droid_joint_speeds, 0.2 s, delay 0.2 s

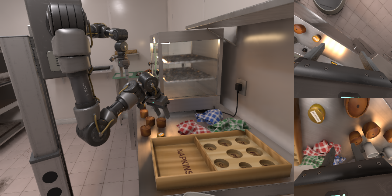R joints -2 3 -18 125 24 -97 -25, 440 -180 98, 40 15 -90, -34 94 0, 50. L joints 97 51 -106 126 -79 -2 164, 416 325 225, 0 0 -100, 0 100 0, 110. Torso joints 945. Base. Camera 32 -913 456, 39 87 -30, 90 -43 -7

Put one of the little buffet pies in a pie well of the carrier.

[0.36, 0.49, -0.75, -0.06, -0.27, -0.01, 1.58, 0.43, 0.00, 0.01, 0.00, 0.00, 0.00, 0.00, -0.01, 0.00, 0.000, 0.000, 0.000, 0.00]
